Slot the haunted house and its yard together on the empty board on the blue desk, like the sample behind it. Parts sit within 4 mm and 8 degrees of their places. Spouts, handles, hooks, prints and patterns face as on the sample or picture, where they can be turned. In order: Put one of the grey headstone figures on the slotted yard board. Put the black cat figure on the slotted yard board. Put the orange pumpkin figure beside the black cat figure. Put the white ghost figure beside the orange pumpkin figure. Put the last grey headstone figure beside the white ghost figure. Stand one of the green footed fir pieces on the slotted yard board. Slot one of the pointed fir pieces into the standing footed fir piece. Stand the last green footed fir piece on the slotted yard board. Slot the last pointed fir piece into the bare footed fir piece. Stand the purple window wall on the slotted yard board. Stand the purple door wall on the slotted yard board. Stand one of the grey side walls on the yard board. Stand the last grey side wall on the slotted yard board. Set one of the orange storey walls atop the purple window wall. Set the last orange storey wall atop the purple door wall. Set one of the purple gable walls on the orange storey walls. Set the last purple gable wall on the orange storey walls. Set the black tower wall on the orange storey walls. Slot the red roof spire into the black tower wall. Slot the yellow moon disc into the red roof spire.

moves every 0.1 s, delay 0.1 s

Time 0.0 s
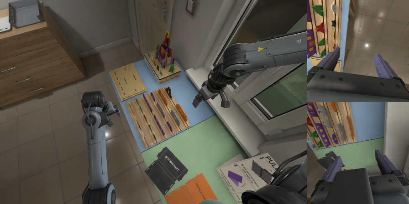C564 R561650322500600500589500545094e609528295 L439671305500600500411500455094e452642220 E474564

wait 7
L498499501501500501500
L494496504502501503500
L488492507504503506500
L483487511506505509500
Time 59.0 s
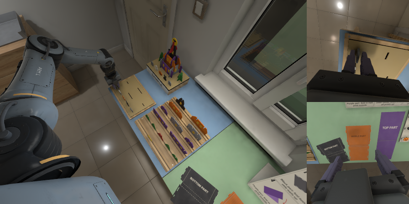C563 R602649199500600500568500426094e589528146 L431704386501600500583500556028e405581339 E547563

hold
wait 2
L500493500
L500487500
L500483500
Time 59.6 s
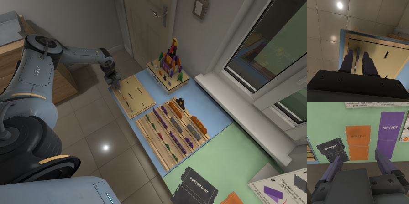C563 R602649199500600500568500426094e589528146 L431701386501600500583500556028e403580338 E547563

L501481499
L506482494
L512486488
L520490479
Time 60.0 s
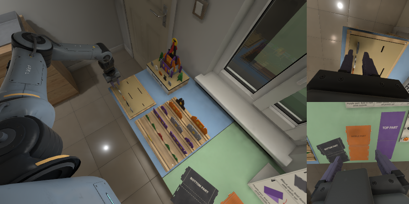C563 R602649199500600500568500426094e589528146 L434693383501600500583500556028e399576337 E547563

L528491472
L532493467
L534495465
L534497464
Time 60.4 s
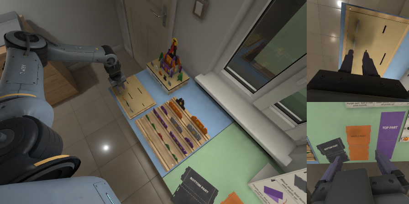C563 R602649199500600500568500426094e589528146 L447690369500600500583500556028e398576336 E547563

L535498463e512498506
L535498463500500501500e518499508
L535498465
L534500464
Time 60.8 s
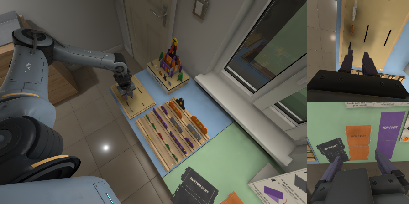C563 R602649199500600500568500426094e589528146 L463689353500600500583500556028e405576339 E547563

L534501464
L535501464
L534501465
L533500467e534506506
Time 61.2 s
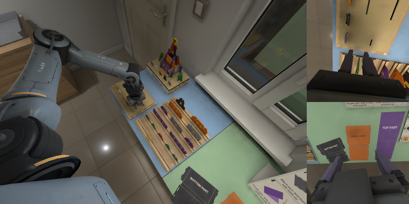C563 R602649199500600500568500426094e589528146 L478689337500600500583500556028e417579343 E547563

L530501469e534504505
L523501477
L515501484
L506500492
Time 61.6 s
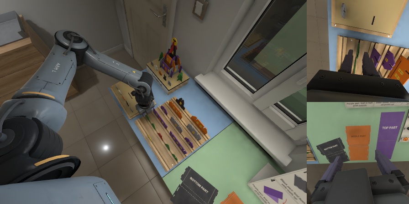C563 R602649199500600500568500426094e589528146 L488689326500600500583500556028e429581344 E547563

L501500498
hold
hold
hold
L500505500
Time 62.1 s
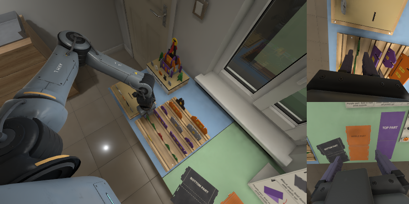C563 R602649199500600500568500426094e589528146 L489689325500600500583500556028e429581344 E547563

L500511500
L501514499
L501514500
L500513500
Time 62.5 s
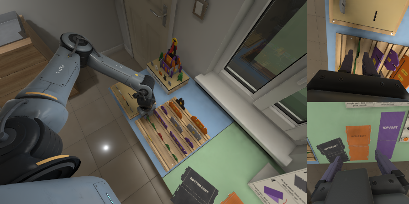C563 R602649199500600500568500426094e589528146 L489694325500600500583500556028e431584343 E547563

L500510500501500500472
L500507500
L500504500
hold
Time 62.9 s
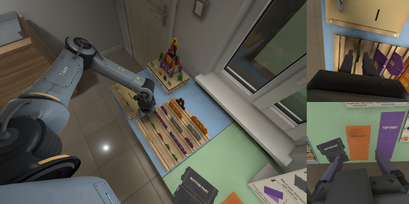C563 R602649199500600500568500426094e589528146 L489698325499600501583500556008e432586343 E547563

hold
hold
L500496500
L500492500
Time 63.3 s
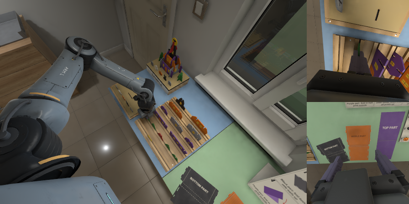C563 R602649199500600500568500426094e589528146 L489698325500600501583500556003e432585343 E547563

L500490500
L500489501
L498491505
L496495511
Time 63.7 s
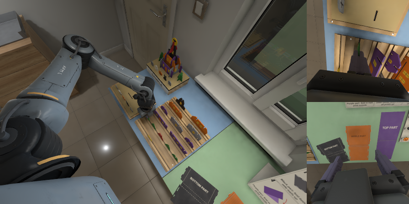C563 R602649199500600500568500426094e589528146 L489694326500600501583500556003e430583344 E547563

L494498520
L492499527e491494500
L490500531e490494500
L489502533e490494500
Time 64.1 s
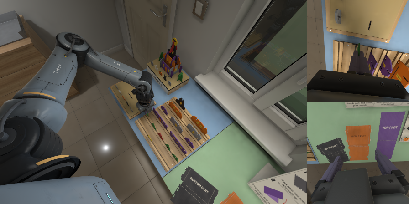C563 R602649199500600500568500426094e589528146 L486693335499600501583500556003e426581344 E547563

L490502532
L491502528
L493502522
L495502514501501500500
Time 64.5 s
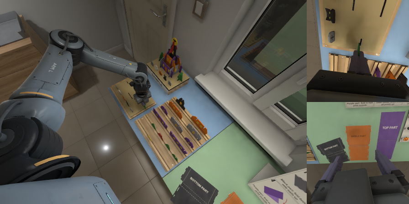C563 R602649199500600500568500426094e589528146 L482694349499600501583500556003e423580343 E547563

L498501507
hold
hold
hold
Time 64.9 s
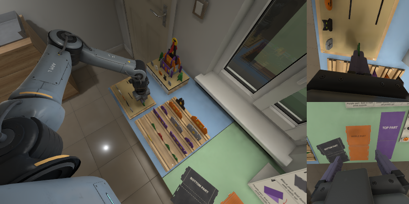C563 R602649199500600500568500426094e589528146 L481694351499600501584500555003e423580343 E547563

L500501499
L500503499
L500505499499499500500
L500505500
L500505500500500500500
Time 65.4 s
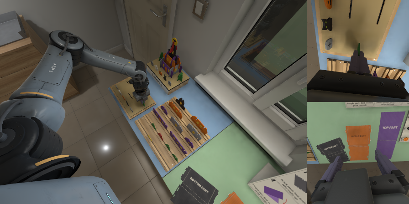C563 R602649199500600500568500426094e589528146 L481696351499600500583500556003e423581343 E547563

L500505500
L500505500
L500505500
L500505499
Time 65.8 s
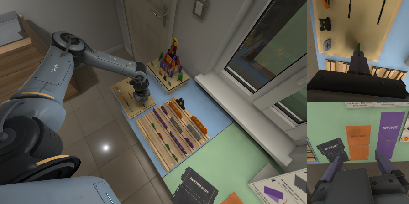C563 R602649199500600500568500426094e589528146 L481698351499600501583500555003e424582343 E547563

L499505499
L499505499
hold
hold
L499502499500500500525
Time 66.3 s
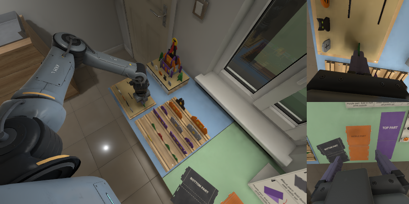C563 R602649199500600500568500426094e589528146 L481699351500600501583500555003e424582343 E547563

L500501499
hold
hold
hold
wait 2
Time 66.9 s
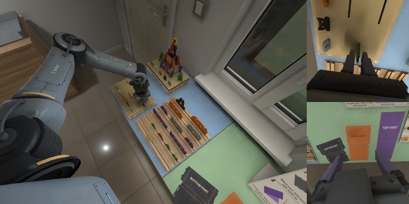C563 R602649199500600500568500426094e589528146 L481699351499600501583500555028e424582343 E547563

hold
hold
L500494500
L500487500
L499483501
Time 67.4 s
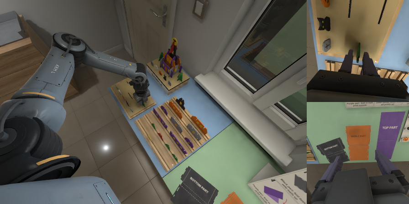C563 R602649199500600500568500426094e589528146 L481697351500600501583500555028e423581343 E547563

L500481500
L503483494
L505487489
L509490481
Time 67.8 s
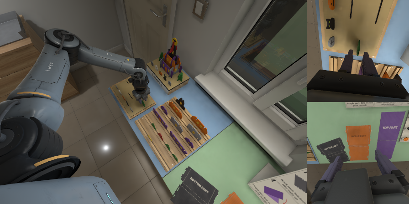C563 R602649199500600500568500426094e589528146 L482689349500600501583500555028e421578343 E547563

L511492474
L514494470e512498502
L514496468e515499502
L515497467e517501502
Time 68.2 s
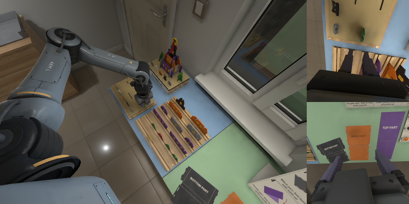C563 R602649199500600500568500426094e589528146 L487686338500600501583500555028e426578344 E547563

L515499466499500500500
L515499467
L514499468
L514500470
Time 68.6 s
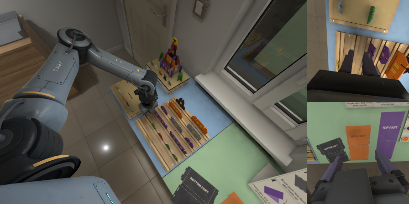C563 R602649199500600500568500426094e589528146 L493685323500600500583500555028e435580344 E547563

L513501472
L509501478
L506500486
L503500493
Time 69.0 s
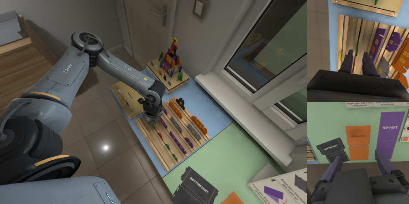C563 R602649199500600500568500426094e589528146 L498685312500600500583500555028e442582344 E547563

hold
hold
hold
L500505500
